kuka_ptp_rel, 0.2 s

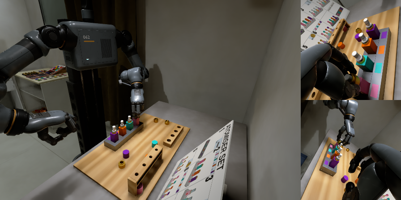R joints 8 60 3 91 117 -92 -79, 469 -355 181, 1 34 -94, 4 94 34, 9, tips 18 28 107, 25 64 109, 6 44 75, -13 40 67. L joints 10 31 -53 126 10 -71 27, 423 0 102, 2 0 -100, -78 62 -2, 20, tips 17 -29 124, 25 -65 125, 6 -65 124, -14 -42 56. Torso joints 705. Camera 924 -482 493, -58 70 -40, 76 65 4

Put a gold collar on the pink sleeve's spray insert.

R: PTP_REL {A1 -0.08, A2 0.03, A3 0.05, A4 0.12, A5 0.02, A6 0.04, A7 0.04}
L: PTP_REL {A1 7.64, A2 7.68, A3 1.00, A4 -0.51, A5 24.53, A6 6.67, A7 -21.89}
L: GRIP(4.6)
